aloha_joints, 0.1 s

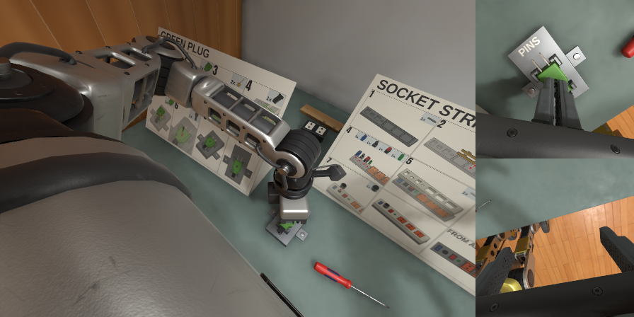R joints 27 105 -4 129 -65 99 -143, 270 -353 1140, 0 0 -100, 0 -100 0, 110. L joints 62 46 -95 122 -121 73 33, 318 120 847, 3 -13 -99, -73 -68 7, 5. Torso joints 465. Base. Head 46 53. Camera 92 53 1330, 42 43 -80, 72 -70 0
[1.082, 0.797, -1.655, 2.133, -2.105, 1.266, 0.575, 0.04, 0.466, 1.826, -0.065, 2.255, -1.129, 1.733, -2.489, 1.00, 0.465, 0.000, 0.000, 0.000, 0.798, 0.920]

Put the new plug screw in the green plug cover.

[1.081, 0.794, -1.655, 2.126, -2.102, 1.264, 0.571, 0.00, 0.466, 1.825, -0.065, 2.255, -1.129, 1.733, -2.489, 1.00, 0.465, 0.000, 0.000, 0.000, 0.798, 0.920]
